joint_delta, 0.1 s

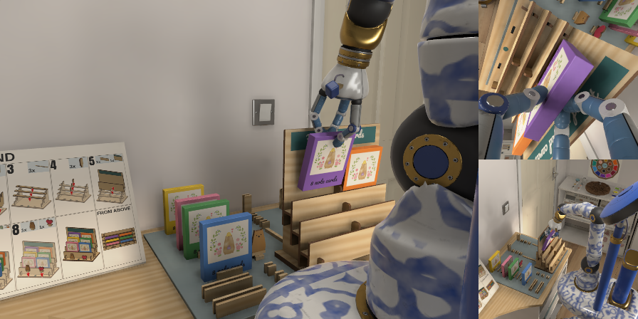R joints -8 -4 -40 123 11 45 -39, 408 -174 295, 32 0 -95, 95 0 32, 12, tips 0 -21 146, 5 9 141, -6 9 141. Torso joints 585. Base. Camera -114 326 382, 86 -47 -19, -48 -88 -1

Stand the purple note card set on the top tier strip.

R500510496500518494485488t500526486i485486488m516486487
